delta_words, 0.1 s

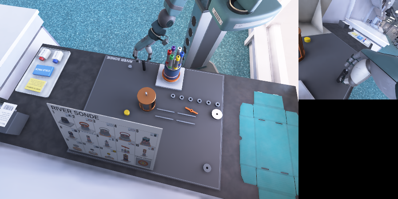R -47 635 477, 0 96 -28, -100 0 -1, 33, tips 15 22 124, 24 71 125, 7 71 126. Base. Camera 732, -2 93 36, 100 2 0

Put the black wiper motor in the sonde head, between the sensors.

R down 3 away 1 tipaway 0 close 1t500500500 B500500500
